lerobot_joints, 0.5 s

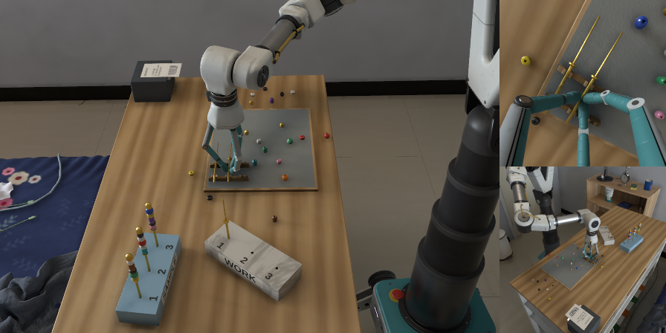R joints 51 41 -72 102 60 -87 -116, 540 -185 828, 0 0 -100, -99 12 0, 2, tips 0 -9 200, 4 5 199, -6 5 199. Torso joints 460. Base. Camera 552 836 1729, -4 -75 -66, -100 9 -4
{"j1.pos": 50.7, "j2.pos": 40.8, "j3.pos": -72.5, "j4.pos": 101.9, "j5.pos": 59.5, "j6.pos": -86.5, "j7.pos": -115.9, "grip.pos": 1, "thumb_x.pos": 0.0, "thumb_y.pos": -8.8, "thumb_z.pos": 199.7, "index_x.pos": 4.3, "index_y.pos": 4.6, "index_z.pos": 199.1, "middle_x.pos": -5.8, "middle_y.pos": 4.9, "middle_z.pos": 198.7, "t1.pos": 459.7, "forward.pos": 0.0, "left.pos": 0.0, "turn_left.pos": 0.0}

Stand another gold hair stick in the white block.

{"j1.pos": 50.9, "j2.pos": 40.9, "j3.pos": -72.3, "j4.pos": 102.3, "j5.pos": 59.7, "j6.pos": -86.9, "j7.pos": -115.8, "grip.pos": 0, "thumb_x.pos": 0.0, "thumb_y.pos": -0.6, "thumb_z.pos": 197.1, "index_x.pos": -1.1, "index_y.pos": -1.2, "index_z.pos": 196.4, "middle_x.pos": -0.4, "middle_y.pos": 0.0, "middle_z.pos": 195.9, "t1.pos": 459.7, "forward.pos": 0.0, "left.pos": 0.0, "turn_left.pos": 0.0}
